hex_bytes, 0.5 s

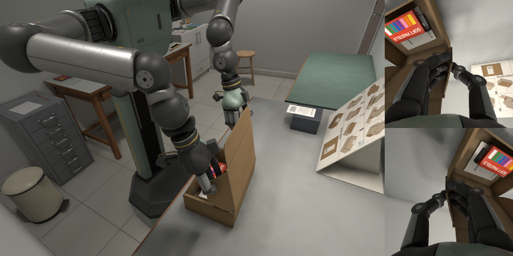R 13 427 342, 32 94 -7, 1 7 100, 0, tips 0 -9 144, 23 4 146, 0 6 147, -23 8 147. L 138 426 579, 24 94 -22, 77 -5 63, 0, tips 0 8 144, 23 -4 146, 0 -7 146, -23 -9 147. Base. Camera 1388, -5 58 81, 100 9 0

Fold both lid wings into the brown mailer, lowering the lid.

8188C480A8AA7DBC85FFF8008008008008117F98008008008007F57F481078680978A8034CAFFF80080080080080080080080080080080E7F1800800800
